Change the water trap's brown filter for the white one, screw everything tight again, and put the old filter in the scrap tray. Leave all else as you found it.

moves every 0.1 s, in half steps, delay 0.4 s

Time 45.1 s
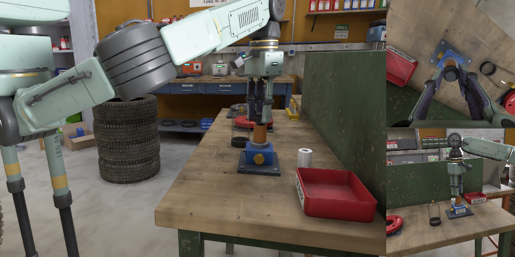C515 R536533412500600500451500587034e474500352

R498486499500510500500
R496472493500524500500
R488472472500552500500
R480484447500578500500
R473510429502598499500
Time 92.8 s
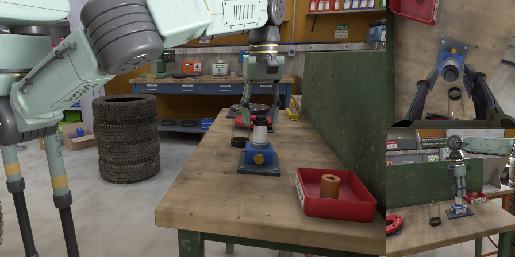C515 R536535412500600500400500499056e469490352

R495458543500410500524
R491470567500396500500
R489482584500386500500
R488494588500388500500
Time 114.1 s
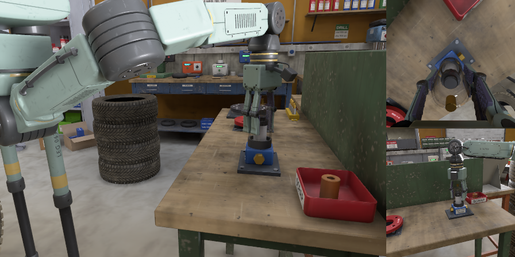C515 R536540411500600499411500454056e469491352

R500500500500526500500
hold
hold
hold
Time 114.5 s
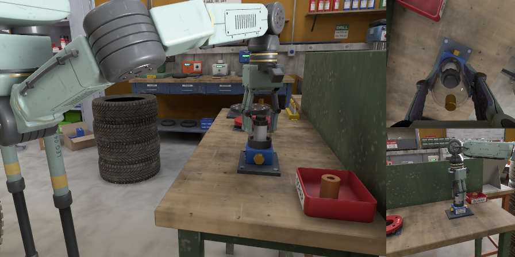C515 R536540412500600500400500492056e470492351

hold
R498500501500504500526
hold
hold
hold
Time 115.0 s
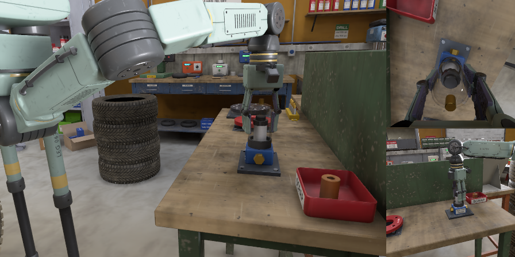C515 R536540412500600500400500497056e470492351

hold
hold
hold
hold
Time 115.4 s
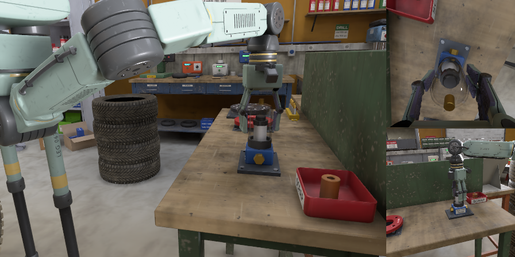C515 R535540412500600499400500499077e470492351

R500492500
R500474500
R500446500
R500416500
R485406500502500493500e486474502
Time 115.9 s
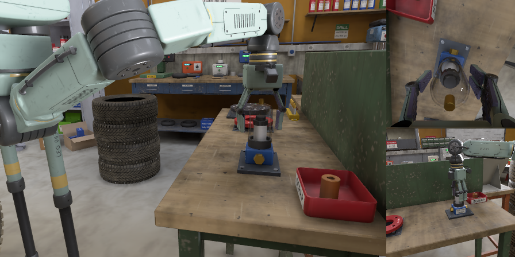C515 R535540412500600500400500499082e469491351

R456416497503500479500e463482460
R429438490504500468500e443496424
R408458487505500464500e432508408
R403476486504500468500e430510415
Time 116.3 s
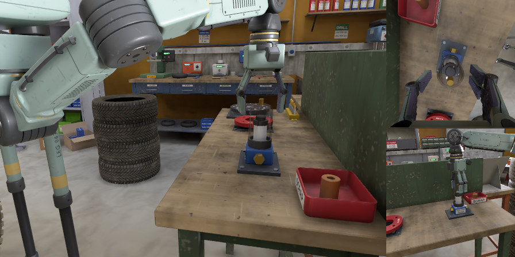C515 R534524412502600500400502499082e468486354

R412490488503500479500
R431498491501500489500
R453500494501500498500
R474502496
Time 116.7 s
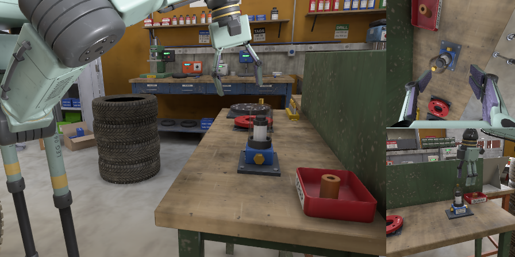C515 R517514409527596503404527499082e454486336

R491502498501500502500
hold
hold
hold
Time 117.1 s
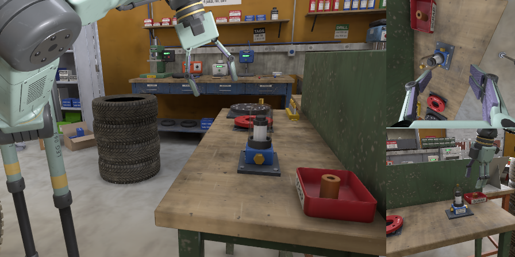C515 R506513408533594504406533500082e446486330

hold
hold
hold
hold
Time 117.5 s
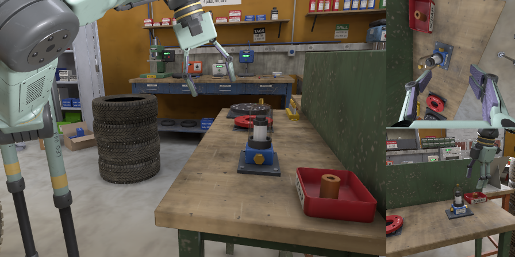C515 R505513408532595504405532500082e446486330

hold
hold
hold
hold
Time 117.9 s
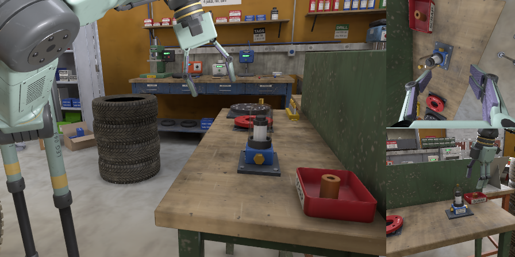C515 R505513408532595504405532500082e446486330

done
